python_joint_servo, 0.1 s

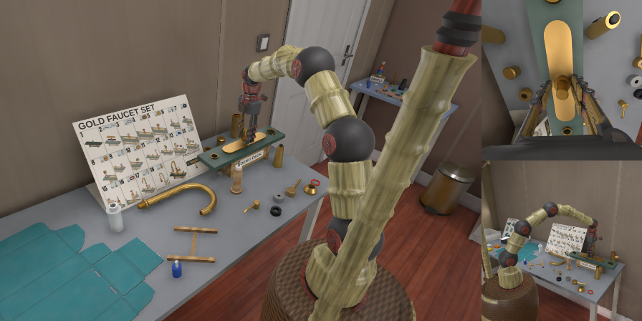R joints 22 32 20 65 0 62 -111, 688 -270 146, 0 0 -100, -100 2 0, 44. Torso joints 115. Base. Camera -109 563 818, 57 -59 -57, -67 -74 9
arm.servo_j([0.390, 0.555, 0.353, 1.142, -0.001, 1.088, -1.943])
arm.gripper.move(0.044)
torso.move(0.115)
base.move(0.000, 0.000, 0.000)

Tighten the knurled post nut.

arm.servo_j([0.390, 0.555, 0.352, 1.142, -0.001, 1.089, -2.449])
arm.gripper.move(0.029)
